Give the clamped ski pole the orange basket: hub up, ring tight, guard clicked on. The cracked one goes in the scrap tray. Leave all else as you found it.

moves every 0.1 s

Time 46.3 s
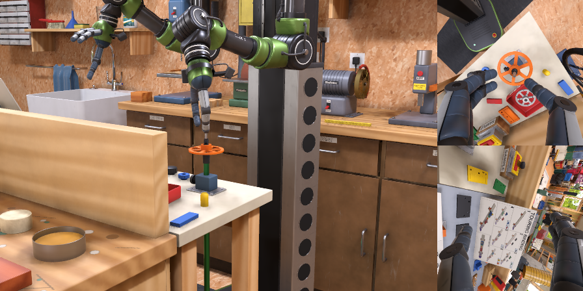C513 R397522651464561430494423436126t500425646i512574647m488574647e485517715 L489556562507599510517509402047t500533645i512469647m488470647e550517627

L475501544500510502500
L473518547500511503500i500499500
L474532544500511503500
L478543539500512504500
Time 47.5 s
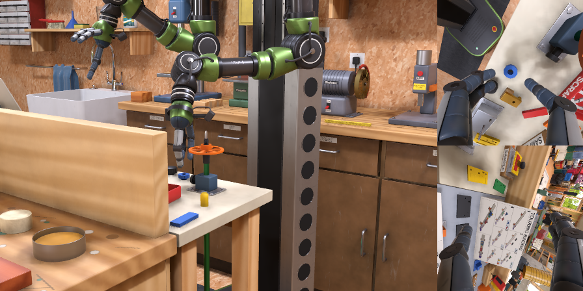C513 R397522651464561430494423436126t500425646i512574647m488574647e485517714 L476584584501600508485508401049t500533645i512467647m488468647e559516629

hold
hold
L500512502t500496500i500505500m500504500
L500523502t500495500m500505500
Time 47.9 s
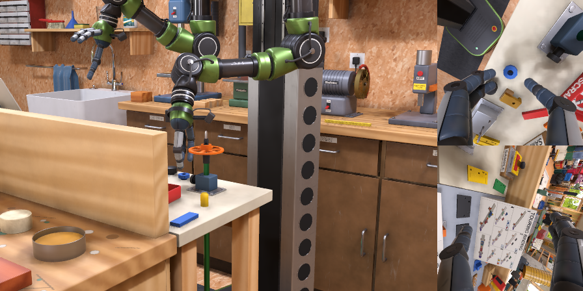C513 R397522651464561430494423436126t500425646i512574647m488574647e485517714 L476585584501600508485508401048t500533645i512468647m488468647e559516629

L500528502i500505500m500505500
L500524502t500495500i500506500m500505500
L500516502t500495500i500506500m500505500
L500509502i500506500m500505500
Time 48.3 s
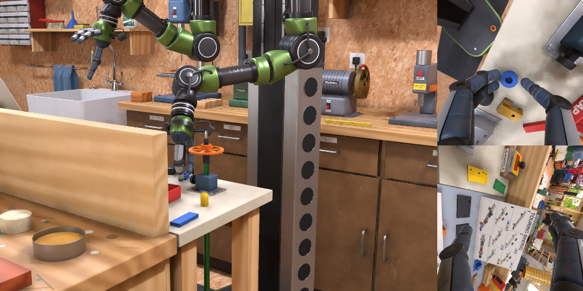C513 R397522651464561430494423436126t500425646i512574647m488574647e485517714 L476594584501600508485508401033t500526645i512476647m488475647e557517628

Lt500495500i500506500m500505500
Lt500496500i500506500m500505500
Lt500496500i500506500m500505500
Lt500496500i500506500m500505500
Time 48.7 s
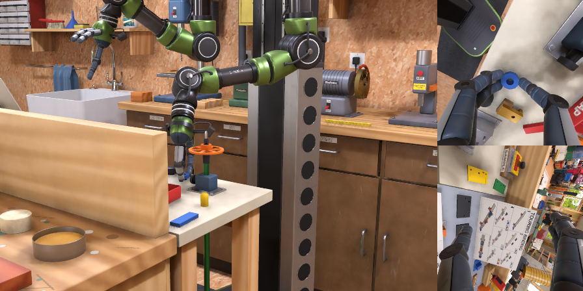C513 R397522651464561430494423436126t500425646i512574647m488574647e485517715 L476594584501600507485508401024t500522645i512481647m488481647e557517628

Lt500501500i500501500m500505500
L500500502t500501500m500505500
L500495502i500500499m500505500
L500488502t500491497i500509497m500505498
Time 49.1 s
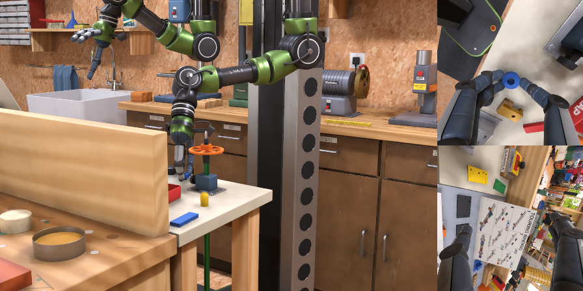C513 R397522651464561430494423436126t500425646i512574647m488574647e485517715 L476594584501600508485508401023t500524646i512482647m488485647e557517628

L500475501500494500500t500475490i500520492m500515493
L501463500500487500500t500472487i500522491m500518491
L503450498500482500500t500473487i500522490m500519491
L505442495500480499500t500471485i500526488m500522489
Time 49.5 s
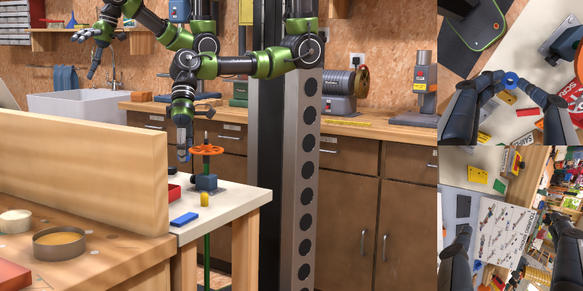C513 R397522651464561430494423436126t500425646i512574647m488574647e485517715 L476580583499600508499508400018t500519644i512483646m488485646e558516629

L508438489500479499500t500468483i500529486m500525487
L511438483500479499500t500465480i500532484m500528485
L517442475500479500500t500464478i500533483m500530484
L522449468500480500500
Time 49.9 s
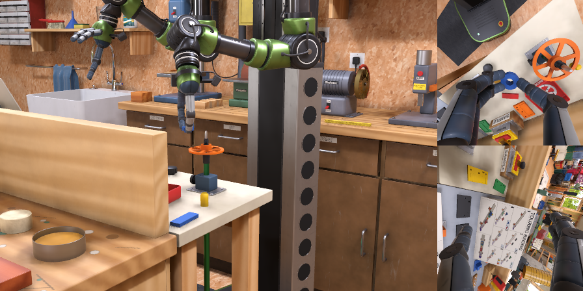C513 R397522651464561430494423436126t500425646i512574647m488574647e485517715 L480559576497600507524508403017t500518643i512483646m488485646e555517628

L527463459500480499500
L530478455500480499500
L527496460500479499500
L521509470500480499500
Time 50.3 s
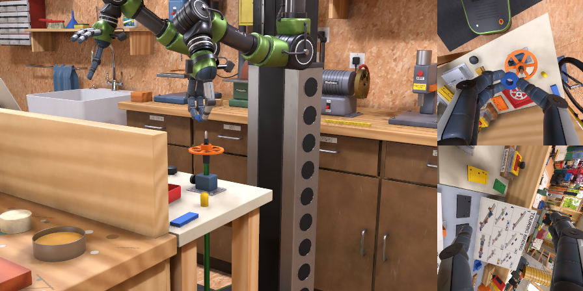C513 R397522651464561430494423436126t500425646i512574647m488574647e485517715 L490553562496600508546509412017t500518643i512483646m488485646e551517627

L512513482500486499500
L506511493
L502506499
Lt500465480
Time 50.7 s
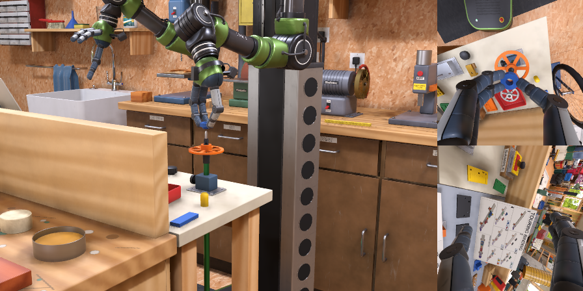C513 R397522651464561430494423436126t500425646i512574647m488574647e485517715 L492556558496600508554509416017t500518643i512483646m488485646e550517626

L500501502499500500500
hold
hold
hold
L500502502
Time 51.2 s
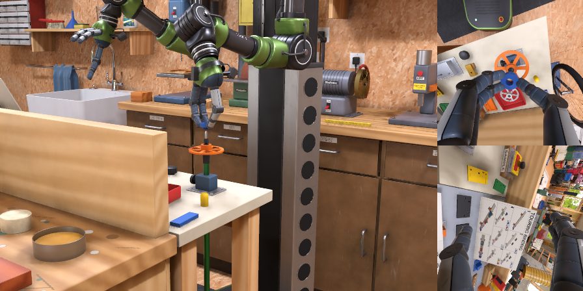C513 R397522651464561430494423436126t500425646i512574647m488574647e485517715 L492556558496600507554508416017t500518643i512483646m488485646e550517626

L500504503i500533482
L500506503
L500507503
L500508503501500500500
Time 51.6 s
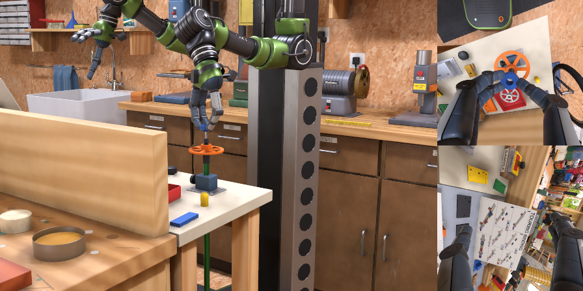C513 R397522651464561430494423436126t500425646i512574647m488574647e485517715 L492558559496600507554508416017t500518643i512483646m488485646e550517627

L500508502
L500508502
L500507502
L500508502
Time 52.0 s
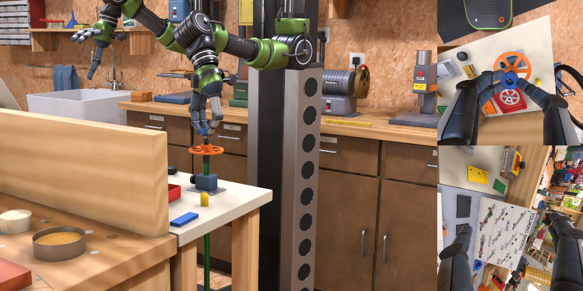C513 R397522651464561430494423436126t500425646i512574647m488574647e485517715 L491560559496600508554509416017t500518643i512483646m488485646e550517627

L500508502
L501508502
L501507502
L500507502
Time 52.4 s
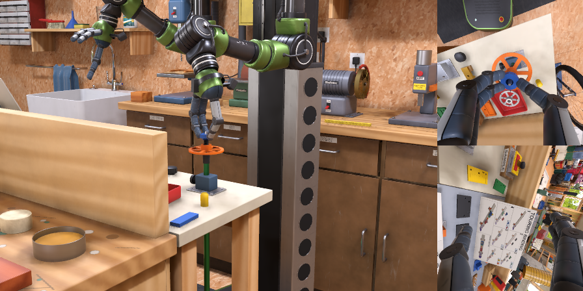C513 R397522651464561430494423436126t500425646i512574647m488574647e485517715 L492563559496600508554509416017t500518643i512483646m488485646e551517627

L500507502
L500506502
hold
hold
Lt500468483i500531484m500528485
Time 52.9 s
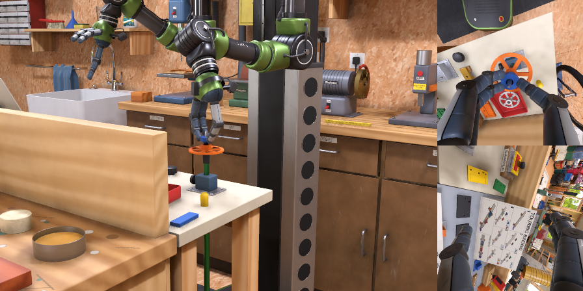C513 R397522651464561430494423436126t500425646i512574647m488574647e485517714 L492565559496600508554509416017t500519643i512484646m488486646e551517627

R500501502 L501500505499500500500t500485494i500515494m500513495
L507501517495500497500t500501500i500500501m500500501
L511502527492500495500t500501500i500498500m500498500
L497502524t500501499i500496500m500496500
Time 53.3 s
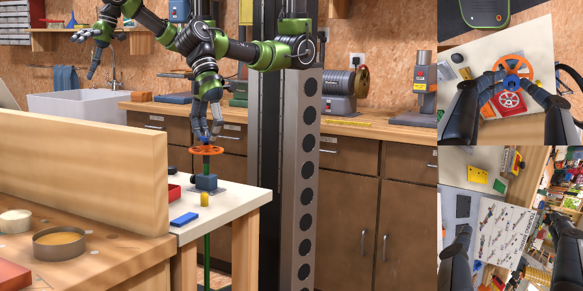C513 R397522651464562430494424436126t500425646i512574647m488574647e485517714 L493565561498600503554504416024t500526645i512485646m488484647e554517629

L476501509t500498498i500494500m500496499
L467500483t500499499i500495500m500496500
R498502502 L471499465t500492498
L495500465t500486497
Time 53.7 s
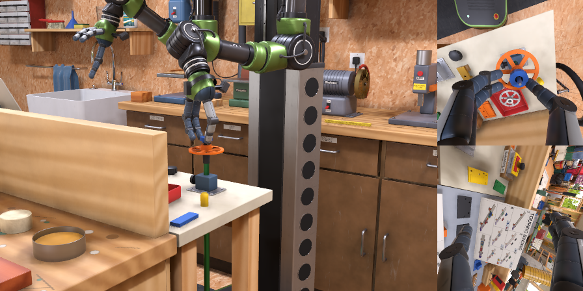C513 R398522652464561430495423436126t500425646i512574647m488574647e485517714 L487565559500600501554501416033t500530645i512479646m488481646e548517625

L523501477t500492498i500497500m500497500
L541500502499500500500t500498501i500497500m500495500
L544499525t500501502
L528500539t500502502
